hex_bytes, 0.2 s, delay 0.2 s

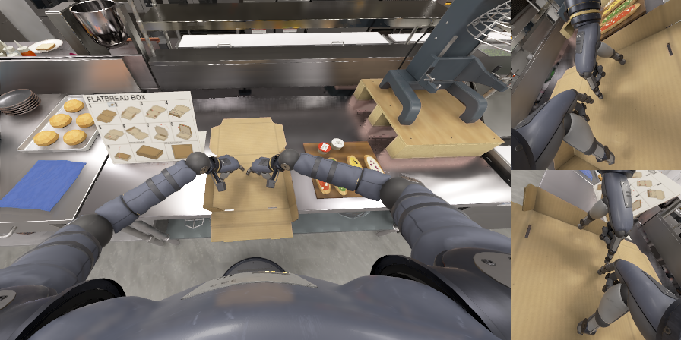R 15 663 386, 0 100 0, -87 -1 49, 70, tips 15 -12 122, 15 103 124, 6 44 74, -10 41 66, -22 39 60. L -101 641 386, -6 99 9, -79 0 -62, 72, tips 15 12 123, 15 -106 124, 6 -44 74, -10 -40 66, -21 -39 60. Base. Head -4 57. Camera 676, 0 84 55, 100 0 0

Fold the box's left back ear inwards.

7F77FE7E17F580080F6C680080080080080080080080080080080080080080080084F79383D7EF8AD8573F1800800800800800800800800800800800800800800800800800800800800
